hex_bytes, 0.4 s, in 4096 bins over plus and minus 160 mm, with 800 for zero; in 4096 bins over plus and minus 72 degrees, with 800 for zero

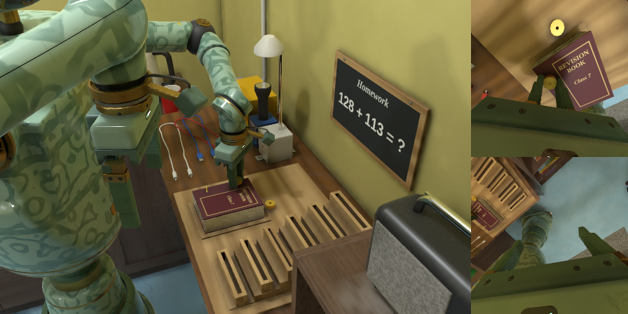R -137 341 440, 0 100 0, -9 0 -100, 110. L -32 666 873, 0 100 0, -47 0 -88, 23. Base. Camera 738, -3 56 83, 100 5 0

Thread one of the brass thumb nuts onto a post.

80080080080080080000080B7EB8018027FFDACD71800800800
